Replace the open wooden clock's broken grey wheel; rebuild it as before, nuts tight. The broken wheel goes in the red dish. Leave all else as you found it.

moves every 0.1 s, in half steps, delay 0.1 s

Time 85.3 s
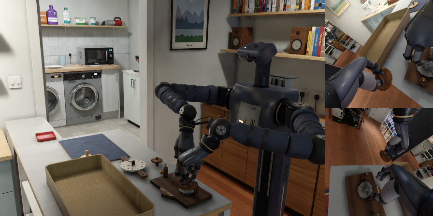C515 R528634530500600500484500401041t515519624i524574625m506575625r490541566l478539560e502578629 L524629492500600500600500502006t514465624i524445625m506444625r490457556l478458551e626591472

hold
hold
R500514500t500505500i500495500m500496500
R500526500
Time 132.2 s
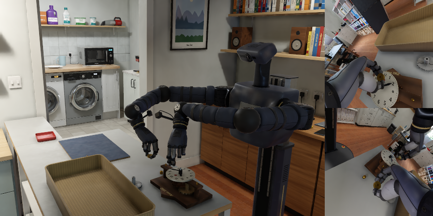C515 R489641575499600500586500448019t515530624i524563625m506564625r490542557l478541552e500587654 L516632535499600500512500599019t515471624i523437625m507437625r490458558l478459553e578575505

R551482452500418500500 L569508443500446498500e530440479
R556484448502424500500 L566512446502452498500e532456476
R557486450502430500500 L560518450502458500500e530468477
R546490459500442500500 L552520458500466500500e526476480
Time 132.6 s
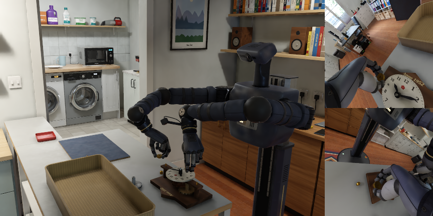C515 R501637564500600500600500505019t515530624i524563625m506564625r490542557l478541552e501586632 L531634523499600500476499597019t515471624i523437625m507437625r490458558l478459553e585566500

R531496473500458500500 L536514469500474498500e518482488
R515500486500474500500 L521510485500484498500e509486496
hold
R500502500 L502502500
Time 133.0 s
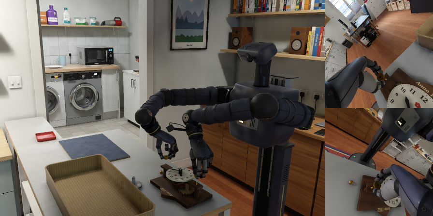C515 R506636560500600500596500527019t515530624i524563625m506564625r490542557l478541552e503585624 L536636518499600500463500593019t515471624i523437625m507437625r490458558l478459553e588563498

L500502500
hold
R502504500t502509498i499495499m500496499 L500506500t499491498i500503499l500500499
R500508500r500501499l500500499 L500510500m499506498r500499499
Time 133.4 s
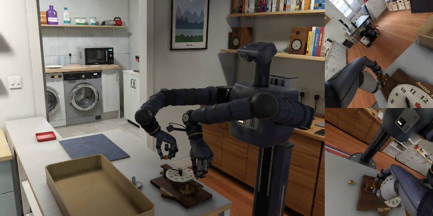C515 R506637560500600500596500526019t515530624i524563625m506564625r490542557l478541552e503585624 L536637518500600500464500593019t515471624i523437625m507437625r490458558l478459552e588563498

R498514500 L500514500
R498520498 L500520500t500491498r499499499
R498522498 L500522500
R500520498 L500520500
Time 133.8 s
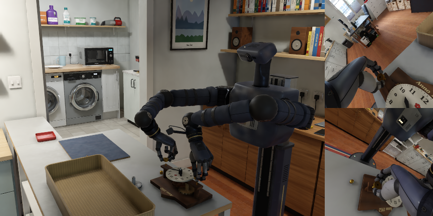C515 R505640560500600500596500526019t516530625i523563625m506564625r490543556l478542551e503587623 L536640518500600500464500593019t515471625i524437625m506437625r490457557l478459552e587566498

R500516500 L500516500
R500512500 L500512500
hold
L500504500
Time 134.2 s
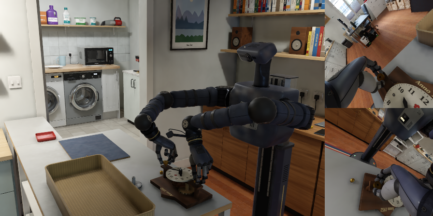C515 R505642559500600500596500526019t516530625i523563625m506564625r490543556l478542551e503588623 L536643518500600500464500593019t515471625i524437625m506437625r489457557l478459552e587567498

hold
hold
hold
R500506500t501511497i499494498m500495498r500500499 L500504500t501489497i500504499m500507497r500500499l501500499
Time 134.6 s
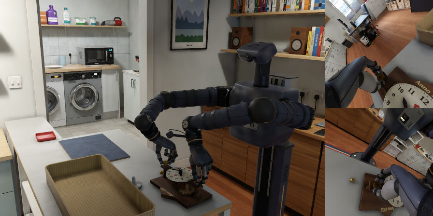C515 R505642559500600500596500526019t516530625i523563625m506564625r490543556l478542551e503588623 L536643518500600500464500593019t515471625i524437625m506437625r489457557l478459552e586567498

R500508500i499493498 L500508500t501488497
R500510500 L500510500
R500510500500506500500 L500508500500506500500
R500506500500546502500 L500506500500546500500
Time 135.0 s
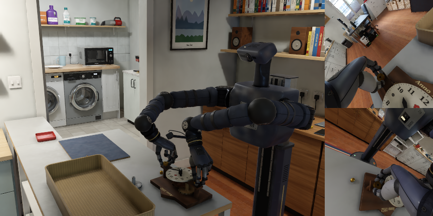C515 R505644559500600500597500525018t516530624i523562625m506564625r490543556l478541551e503589623 L536644518500600500465500594018t515470625i524438625m506437625r490457556l478459551e586568498

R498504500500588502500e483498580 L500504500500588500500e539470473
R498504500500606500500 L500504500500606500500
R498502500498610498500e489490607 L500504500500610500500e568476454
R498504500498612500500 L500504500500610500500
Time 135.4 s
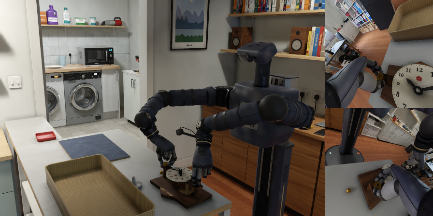C515 R505644559499600501588501453018t515531624i524563625m506564625r490543556l478541551e500589643 L536644518500600500538500592018t515470625i524438625m506437625r490457556l478459551e597563490

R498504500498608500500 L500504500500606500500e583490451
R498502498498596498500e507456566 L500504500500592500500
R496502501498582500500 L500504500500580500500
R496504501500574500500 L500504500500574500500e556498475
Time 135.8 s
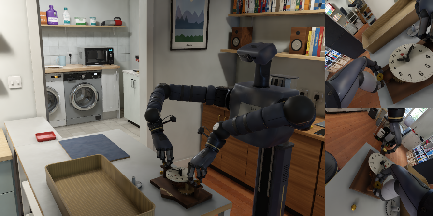C515 R506644560499600501535501406018t516531624i524563625m506564625r490543556l478541551e501581658 L536644518500600500590500544018t516470625i524438625m506437625r490457556l478459551e614562480

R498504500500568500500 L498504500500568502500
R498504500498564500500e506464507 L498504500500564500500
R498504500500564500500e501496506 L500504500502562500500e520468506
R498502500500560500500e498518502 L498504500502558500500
